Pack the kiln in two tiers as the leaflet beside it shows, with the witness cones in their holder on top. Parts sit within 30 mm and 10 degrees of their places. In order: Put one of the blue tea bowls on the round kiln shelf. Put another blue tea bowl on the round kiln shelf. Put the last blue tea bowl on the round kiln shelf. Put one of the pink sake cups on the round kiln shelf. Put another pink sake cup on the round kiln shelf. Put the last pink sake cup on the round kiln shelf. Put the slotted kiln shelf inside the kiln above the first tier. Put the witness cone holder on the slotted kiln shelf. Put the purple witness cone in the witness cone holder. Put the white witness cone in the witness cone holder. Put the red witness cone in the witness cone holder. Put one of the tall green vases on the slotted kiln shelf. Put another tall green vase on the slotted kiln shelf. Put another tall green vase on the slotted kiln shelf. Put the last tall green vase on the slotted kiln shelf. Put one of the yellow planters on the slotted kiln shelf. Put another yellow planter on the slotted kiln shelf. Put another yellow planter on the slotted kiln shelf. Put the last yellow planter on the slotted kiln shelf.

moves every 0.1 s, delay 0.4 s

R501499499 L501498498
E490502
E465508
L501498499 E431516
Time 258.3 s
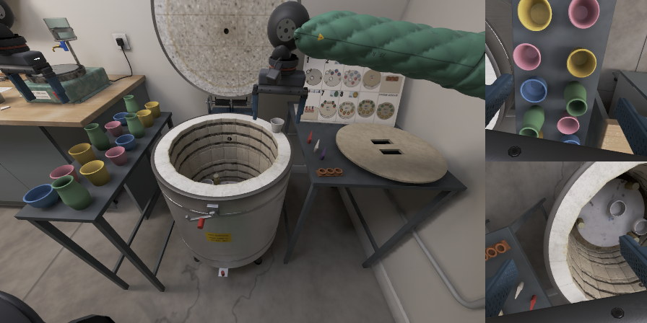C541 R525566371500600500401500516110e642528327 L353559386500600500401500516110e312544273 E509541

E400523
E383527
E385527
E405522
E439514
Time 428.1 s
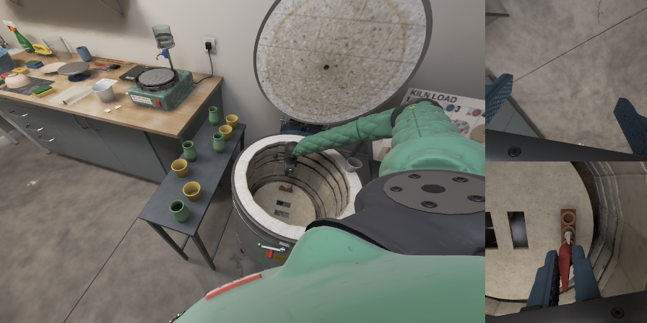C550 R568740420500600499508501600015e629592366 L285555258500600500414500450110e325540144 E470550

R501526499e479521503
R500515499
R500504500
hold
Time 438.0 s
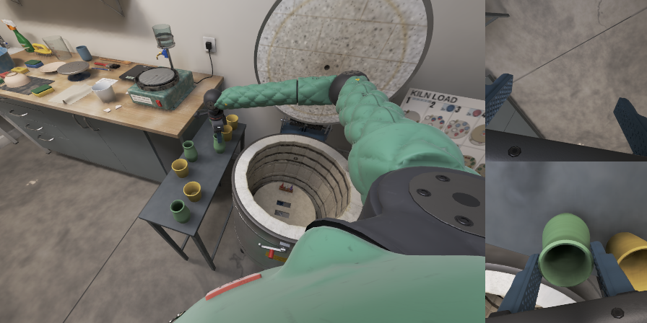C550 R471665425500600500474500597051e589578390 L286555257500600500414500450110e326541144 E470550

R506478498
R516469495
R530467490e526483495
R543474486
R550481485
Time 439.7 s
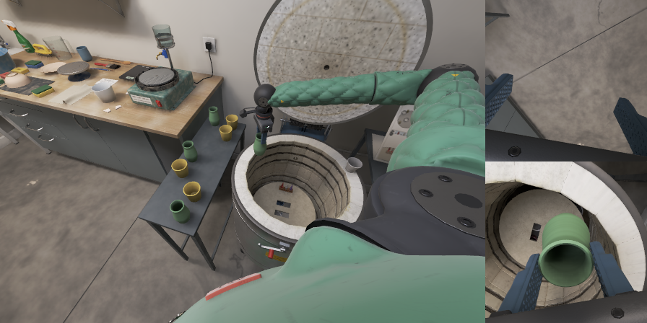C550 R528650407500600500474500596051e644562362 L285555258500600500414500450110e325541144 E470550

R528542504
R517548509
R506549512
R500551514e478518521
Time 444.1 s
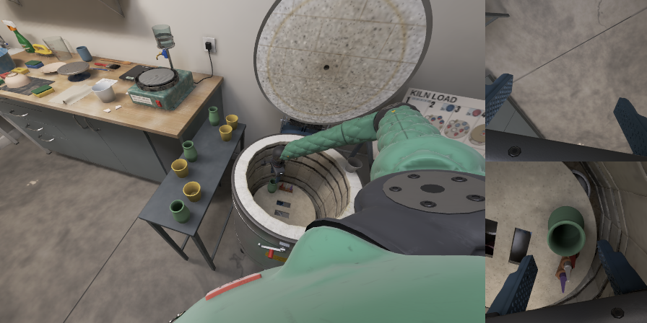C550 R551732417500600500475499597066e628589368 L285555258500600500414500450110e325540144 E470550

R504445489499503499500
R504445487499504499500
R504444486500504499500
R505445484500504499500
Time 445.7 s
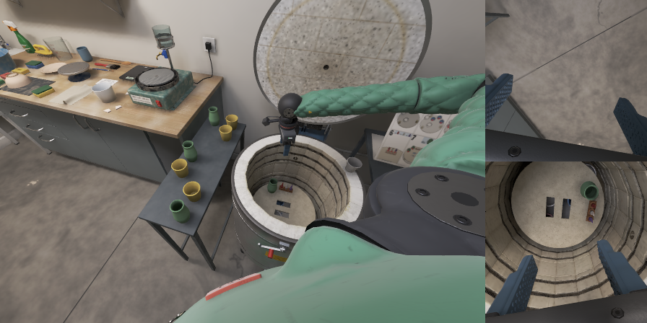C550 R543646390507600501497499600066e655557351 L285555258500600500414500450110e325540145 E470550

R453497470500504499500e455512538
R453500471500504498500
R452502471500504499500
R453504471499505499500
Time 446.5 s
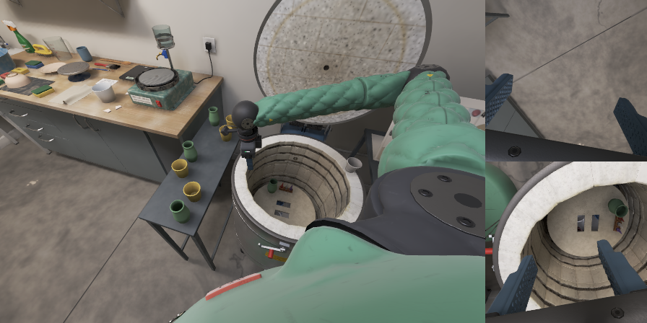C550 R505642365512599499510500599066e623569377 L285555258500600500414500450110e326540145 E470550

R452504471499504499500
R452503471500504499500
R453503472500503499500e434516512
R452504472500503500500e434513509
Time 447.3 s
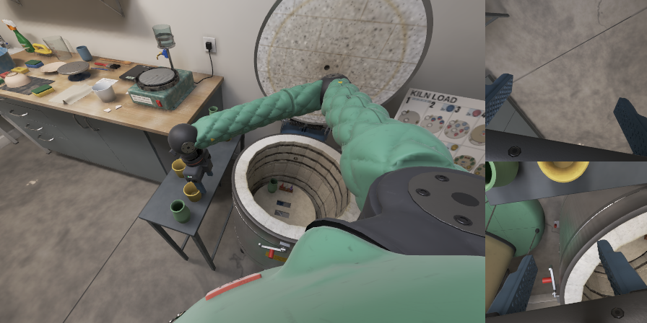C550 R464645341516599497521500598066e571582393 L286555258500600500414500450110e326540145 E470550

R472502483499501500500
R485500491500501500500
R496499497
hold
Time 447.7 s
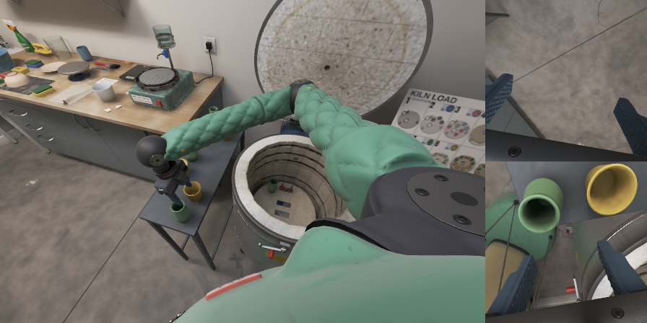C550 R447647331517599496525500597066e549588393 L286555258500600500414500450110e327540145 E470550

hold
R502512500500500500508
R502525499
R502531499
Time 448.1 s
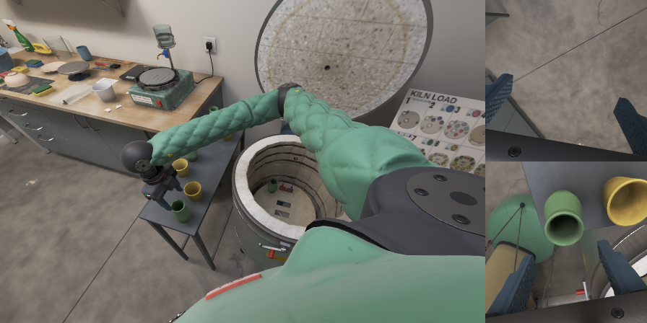C550 R442648329517598496526500597066e544589392 L286555258500600500414500450110e327540145 E470550

R502528500
R502524500
R502519499
R502510499
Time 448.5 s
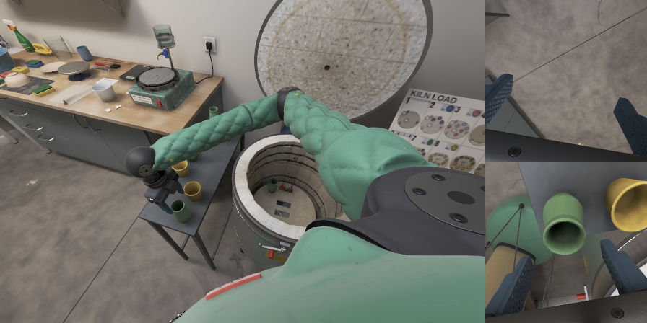C550 R442656329517598495526500597074e544593391 L286555258500600500414500450110e327540145 E470550

R501502500
hold
hold
hold
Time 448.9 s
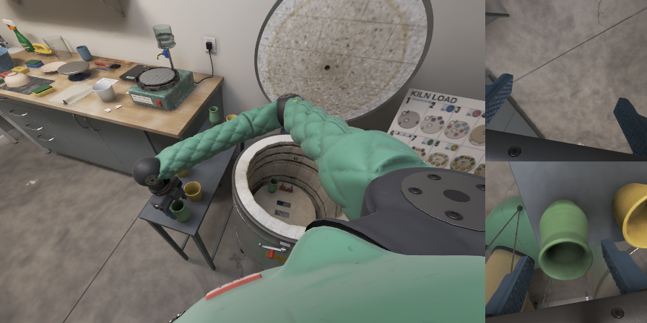C550 R443665329517598496526500597074e545597389 L286555258500600500414500450110e327540145 E470550

hold
R502499500500500501494
hold
R501499499500500500500
R501498499500500500494
hold
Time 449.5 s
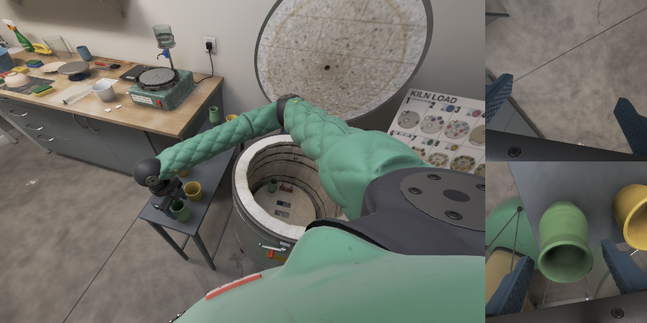C550 R443665329517599496526500597074e545597390 L286555258500600500414500450110e327540145 E470550

R501499500500500500494
hold
R501499499500500500494
hold
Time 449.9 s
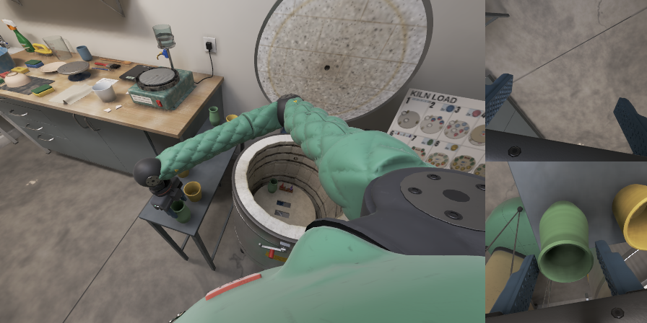C550 R443664329516599496526500597062e545597390 L286555258500600500414500450110e327540145 E470550

R502499499500500500494
hold
R502499500500500500494
R502491500e495493502
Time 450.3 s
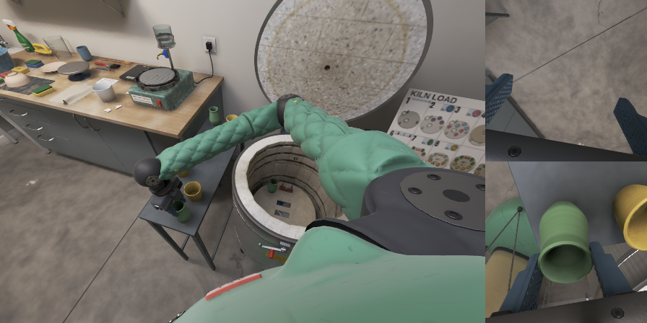C550 R443665329517599496526500597050e545597389 L286555258500600500414500450110e327540145 E470550

R502476500
R506462502
R514454505
R525455510
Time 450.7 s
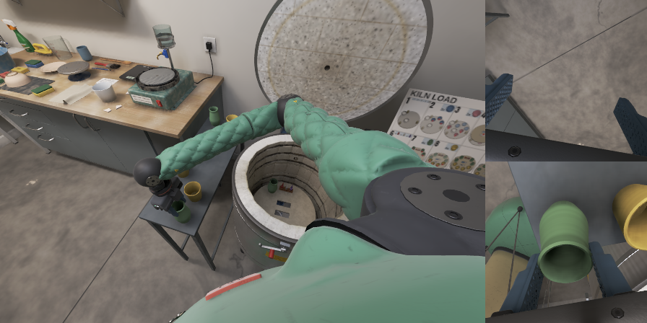C550 R443664329517598495526500597049e545597390 L286555258500600500414500450110e327540145 E470550

R536460515
R544471519
R549481521
R552490522
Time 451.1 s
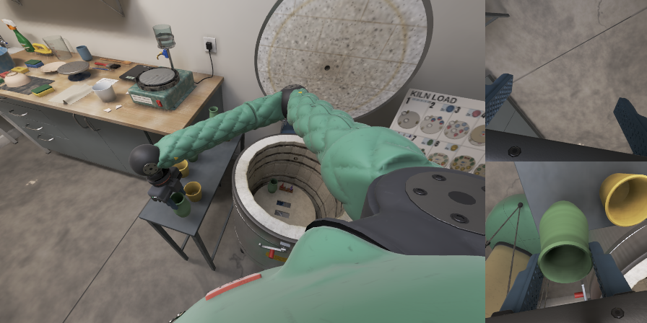C550 R448647331516599496526500597049e551588393 L286555258500600500414500450110e327540145 E470550

R552495522e557487494
R552498522e559486491
R552498522e559487487
R552499522e559488484
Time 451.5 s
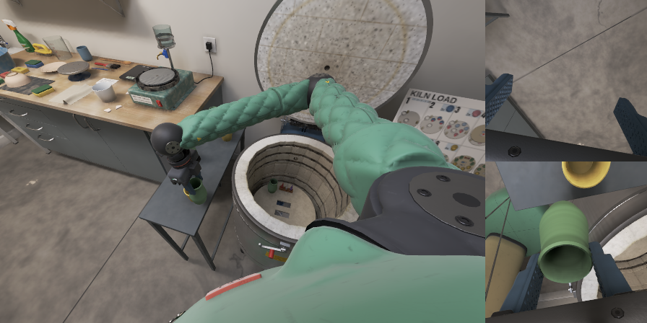C550 R467639339516599495526500597049e573581393 L286555258500600500414500450110e326540144 E470550

R552499522e558488481
R552499522e556487478
R552499522e555486475
R552499522e553484473
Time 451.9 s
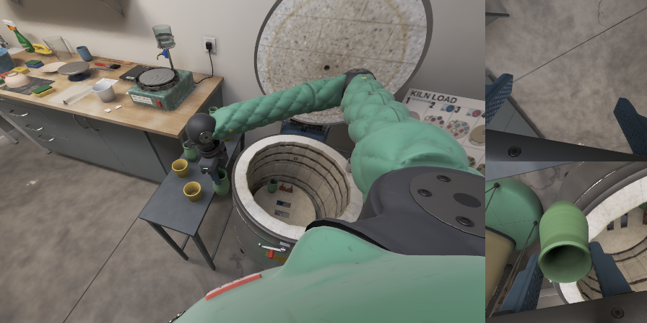C550 R488638349516599495526500597049e600575388 L286555258500600500414500450110e326541144 E470550

R552498522
R552498522
R552499522
R552499522
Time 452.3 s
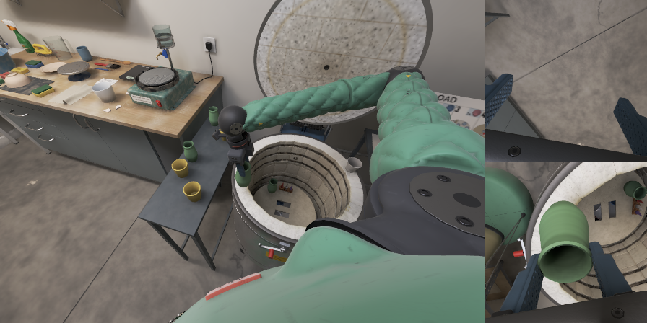C550 R509638358516599495526500597049e624568377 L285555258500600500414500450110e326540145 E470550

R553499522
R553500522
R553502522
R550505522
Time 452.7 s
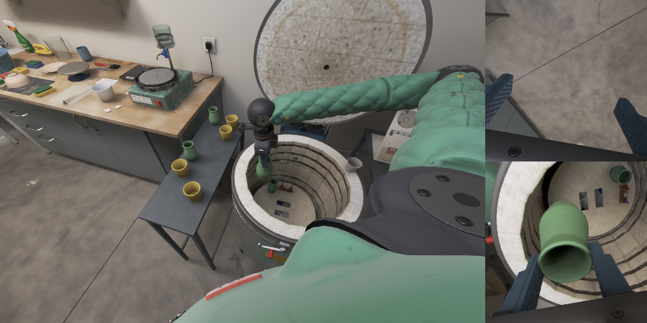C550 R530638368517599495526500597049e645562362 L285555258500600500414500450110e325540145 E470550

R550509523
R549514522
R547520521
R544526521
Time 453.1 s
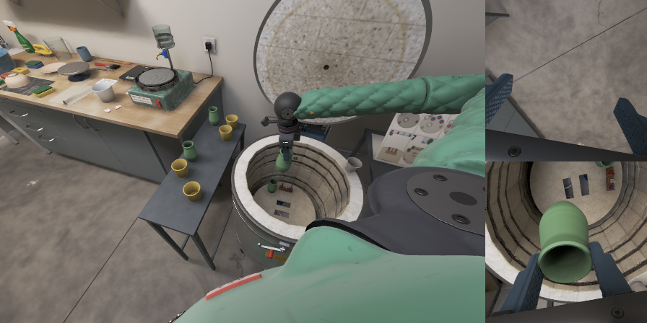C550 R551640378517599495526500597049e660555346 L285555258500600500414500450110e325540145 E470550

R541531519
R536536517
R531541515
R527545514
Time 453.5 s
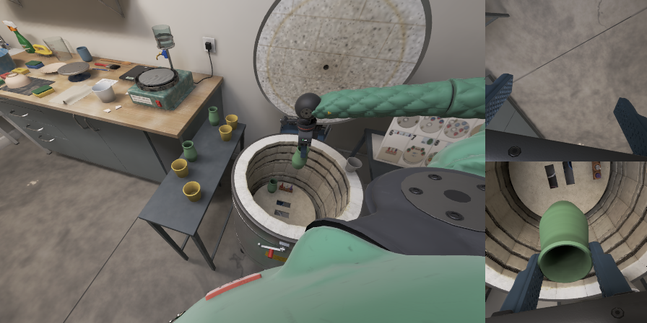C550 R570648387517598495526500597049e667551335 L285555258500600500414500450110e325540145 E470550

R523547512
R519549511
R517549510
R516550509
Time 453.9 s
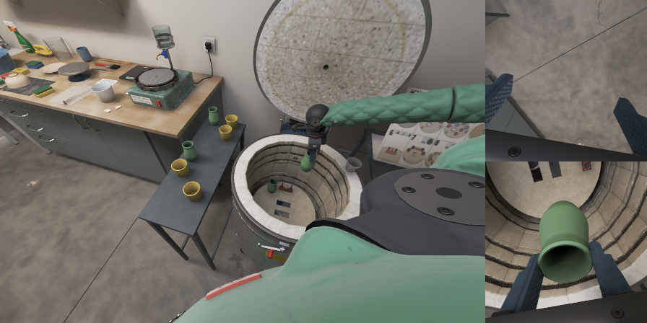C550 R583666394517598495526500597049e667552335 L285555258500600500414500450110e325540145 E470550

R515551508e484517522
R513551508
R512552508
R510555504
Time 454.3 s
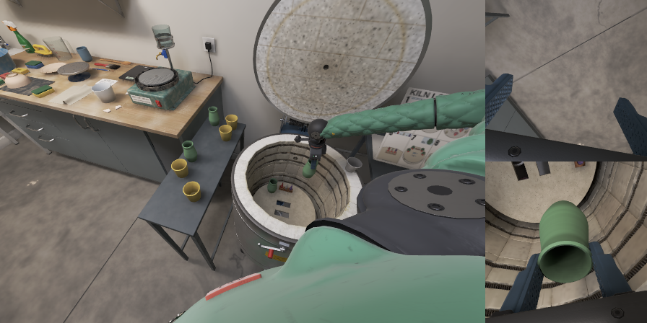C550 R591687399517598495526500597049e663558340 L285555258500600500414500450110e325540145 E470550

R507553503
R505553502
R503553501
R501550500e473530520
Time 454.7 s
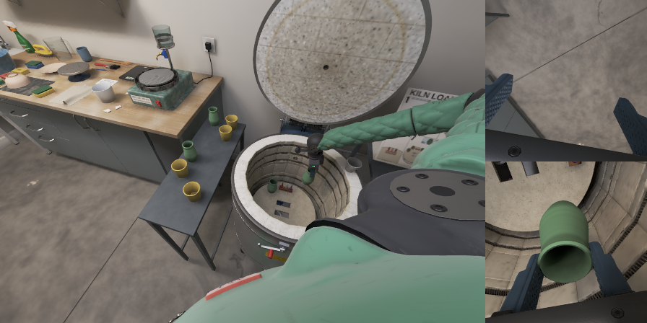C550 R596710402517598495526500597049e656566349 L285555258500600500414500450110e325540145 E470550

R500547500
R499537500
R500532498
R500520499
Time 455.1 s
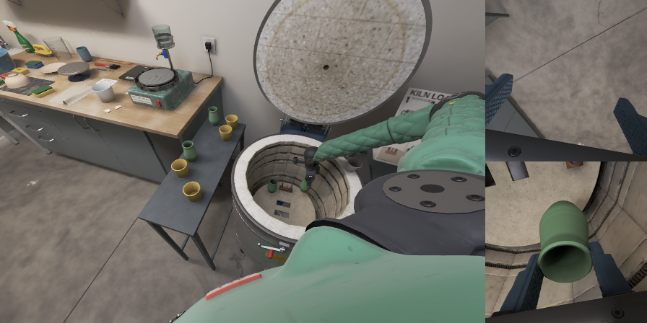C550 R597733402517598495526500597049e646578356 L285555258500600500414500450110e325540145 E470550

R500508499
R500500500
hold
hold
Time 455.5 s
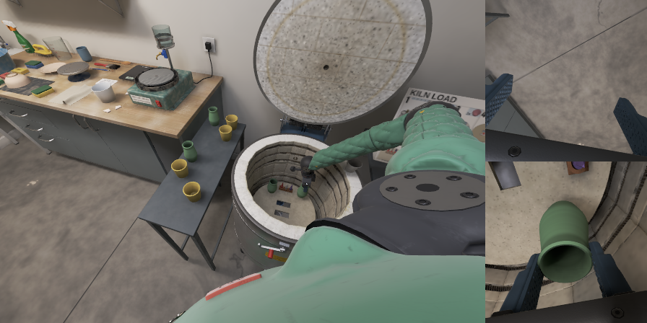C550 R597747402517598495526500597049e640587359 L285555258500600500414500450110e325540144 E470550

hold
hold
R500498500
hold
hold
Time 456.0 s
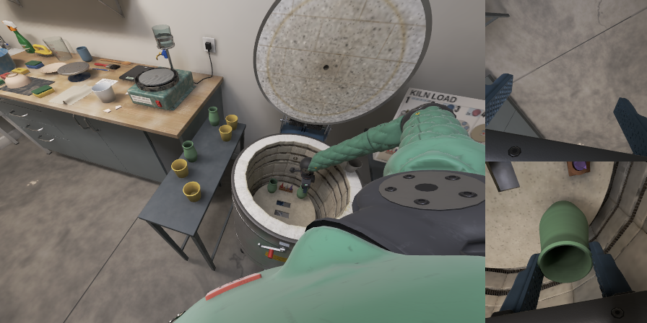C550 R597748403517598495526500597049e639587360 L285555258500600500414500450110e325540145 E470550

R500498499
hold
R500500499
R500508500
R501516500
R501517500
R501513499
R500506499
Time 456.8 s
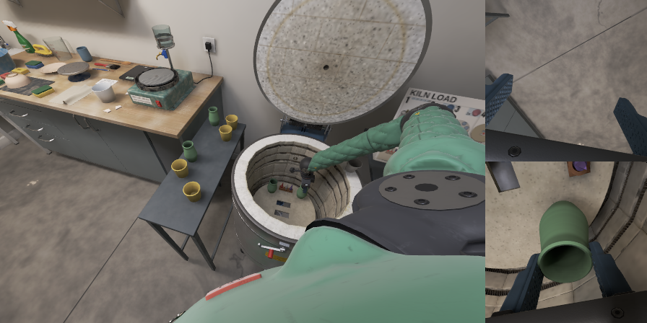C550 R597749403517598495526500597049e639588360 L285555258500600500414500450110e325540145 E470550

hold
hold
hold
R501500499500500500517
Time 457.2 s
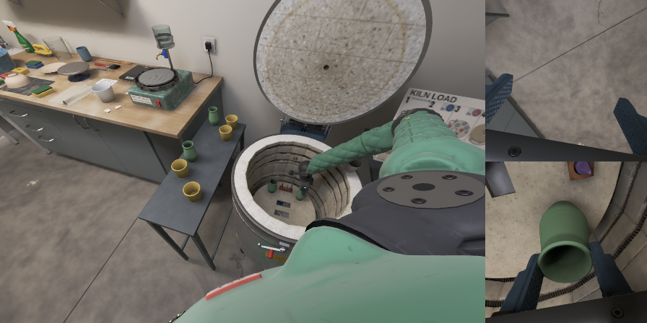C550 R597755403517598495526500597049e636592361 L285555258500600500414500450110e325540145 E470550

hold
hold
hold
R500497500
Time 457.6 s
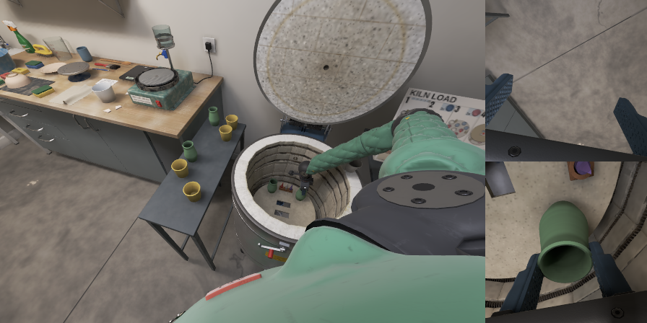C550 R597755403517598496526500597050e636592361 L285555258500600500414500450110e325540145 E470550

R500484500
R500469500
R501456500e518472495
R501450499e520469493
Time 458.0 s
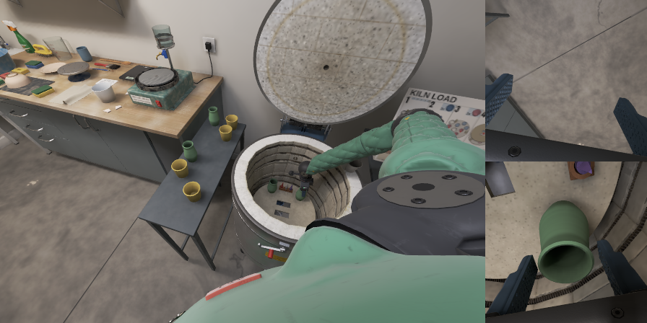C550 R597755403517598496526500597066e636592361 L285555258500600500414500450110e325540145 E470550

R500444500500498501500
R499444499500496501500
R497445498500495501500
R495444497499495501500
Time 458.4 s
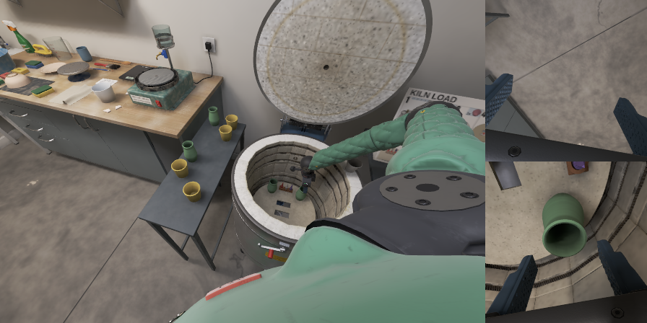C550 R597738403517599496526499597066e644581358 L285555258500600500414500450110e325540145 E470550

R493445496499494501500
R490445495500493501500
R488446494500493501500
R486447493500493501500
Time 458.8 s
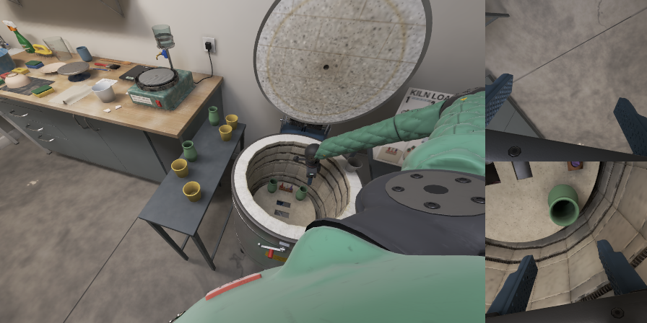C550 R596715402516599497520500598066e654568350 L285555258500600500414500450110e325540145 E470550

R485446492500493501500
R484446491500493501500
R482448492499492501500
R479448492499492502500
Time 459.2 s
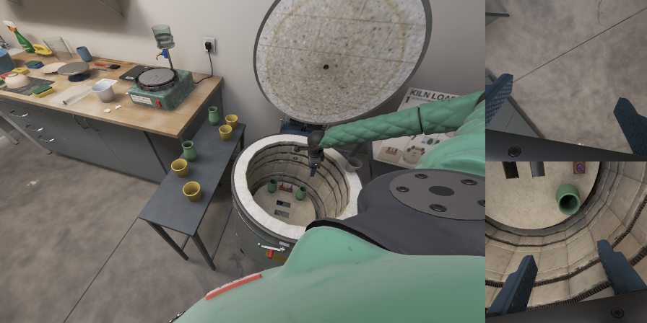C550 R591693400514599499510499600066e662559342 L285555258500600500414500450110e325540145 E470550

R475451493499492502500
R470454495500492501500
R463460496500491501500
R458464498500491502500
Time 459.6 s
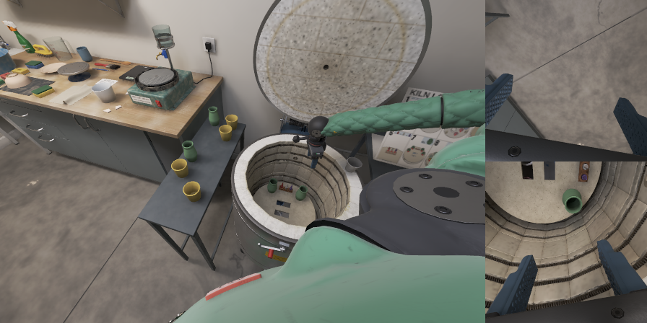C550 R583671397512599500499500600066e667553335 L285555258500600500414500450110e325540145 E470550

R453469500499491502500
R452476501499492501500e478510533
R447481503500491501500
R446485504500491502500
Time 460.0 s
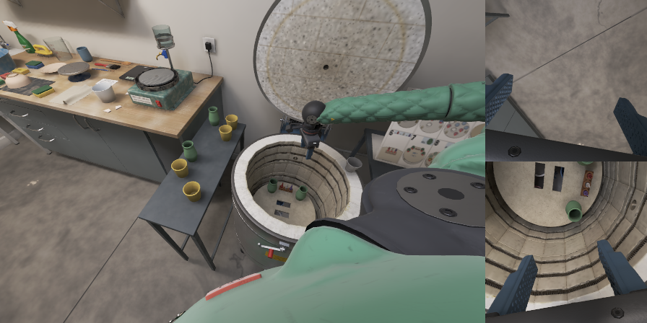C550 R568653395510599502486499599066e666553338 L285555258500600500414500450110e325540145 E470550

R447491503499491502500
R445493505499491502500
R446497506500491501500e458512541
R446499506500492502500
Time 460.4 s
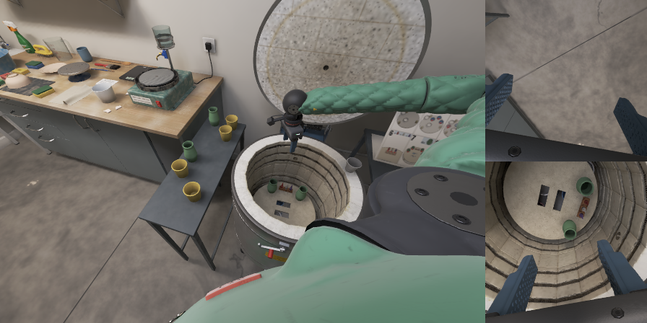C550 R547646396508600503474500597066e656557350 L285555258500600500414500450110e325540145 E470550

R445499507500492502500
R445500506499491502500
R446501507499491502500
R446501507500492502500e449510531
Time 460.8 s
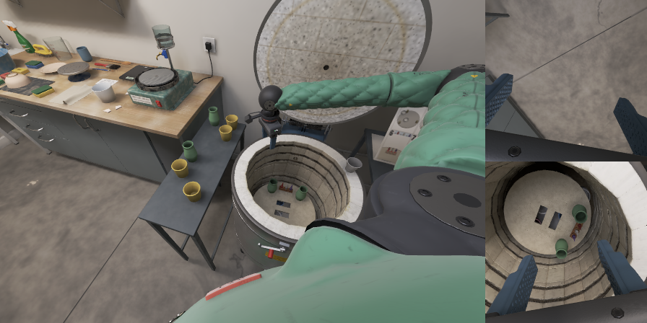C550 R524644399506600503462500592066e640562366 L285555258500600500414500450110e325540145 E470550

R447501507500492501500
R446500506500492501500
R446501506500492502500
R446501507500493502500
